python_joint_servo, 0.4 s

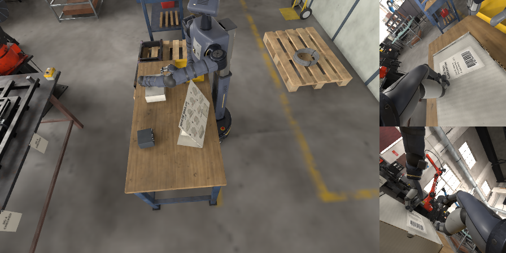R joints -9 20 -62 120 87 95 -104, 361 -148 157, 68 -48 -55, 50 -24 83, 36, tips 15 21 124, 23 72 125, 6 73 125, -10 40 66, -21 39 59. L joints 79 -4 -114 53 -48 40 118, 525 -144 68, -1 0 -100, 13 99 0, 0, tips 34 -65 101, 20 -42 64, 5 -40 64, -10 -37 59, -22 -38 54. Torso joints 764. Base. Camera 591 1082 1280, -17 -50 -85, -92 40 -6
right.servo_j([-0.150, 0.344, -1.080, 2.099, 1.514, 1.663, -1.813])
right.gripper.move(0.036)
right.move_thumb(0.015, 0.021, 0.124)
right.move_index(0.023, 0.072, 0.125)
right.move_middle(0.006, 0.073, 0.125)
right.move_ring(-0.010, 0.040, 0.066)
right.move_little(-0.021, 0.039, 0.059)
left.servo_j([1.379, -0.063, -1.995, 0.932, -0.843, 0.703, 2.055])
left.gripper.move(0.000)
left.move_thumb(0.034, -0.065, 0.101)
left.move_index(0.020, -0.042, 0.064)
left.move_middle(0.005, -0.040, 0.064)
left.move_ring(-0.010, -0.037, 0.059)
left.move_little(-0.022, -0.038, 0.054)
torso.move(0.764)
base.move(0.000, 0.000, 0.000)

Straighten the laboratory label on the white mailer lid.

right.servo_j([-0.174, 0.544, -1.070, 2.210, 1.642, 1.530, -1.725])
right.gripper.move(0.023)
right.move_thumb(0.015, 0.027, 0.124)
right.move_index(0.024, 0.067, 0.125)
right.move_middle(0.006, 0.067, 0.125)
right.move_ring(-0.011, 0.040, 0.066)
right.move_little(-0.021, 0.039, 0.060)
left.servo_j([1.374, -0.067, -1.998, 0.924, -0.846, 0.704, 2.051])
left.move_thumb(0.033, -0.062, 0.105)
left.move_index(0.020, -0.041, 0.064)
left.move_little(-0.021, -0.037, 0.055)
